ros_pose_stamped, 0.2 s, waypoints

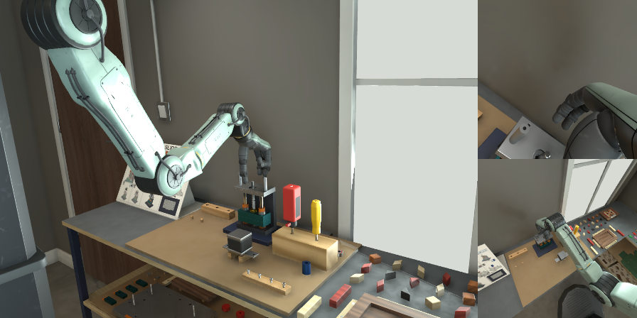R 709 163 228, 0 0 -100, 99 12 0, 76, tips 20 8 149, 31 104 150, 9 104 150, -13 48 80. Base. Camera -233 -786 641, 66 71 -26, 72 -69 -6
pose: {position: {x: 0.7089, y: 0.1628, z: 0.2276}, orientation: {x: 0.662, y: 0.750, z: 0.000, w: 0.002}}
gripper: {position: 0.0764}
thumb: {thumb_x: 0.0198, thumb_y: 0.0081, thumb_z: 0.1488}
index: {index_x: 0.0311, index_y: 0.1036, index_z: 0.1498}
middle: {middle_x: 0.0086, middle_y: 0.1036, middle_z: 0.1498}
ring: {ring_x: -0.0132, ring_y: 0.0484, ring_z: 0.0797}
base: {forward: 0.0000, left: 0.0000, turn_left: 0.000}

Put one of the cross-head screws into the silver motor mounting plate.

pose: {position: {x: 0.7089, y: 0.1628, z: 0.2474}, orientation: {x: 0.662, y: 0.750, z: -0.002, w: 0.001}}
gripper: {position: 0.0769}
thumb: {thumb_x: 0.0198, thumb_y: 0.0078, thumb_z: 0.1488}
index: {index_x: 0.0311, index_y: 0.1038, index_z: 0.1498}
middle: {middle_x: 0.0086, middle_y: 0.1043, middle_z: 0.1498}
ring: {ring_x: -0.0132, ring_y: 0.0484, ring_z: 0.0798}
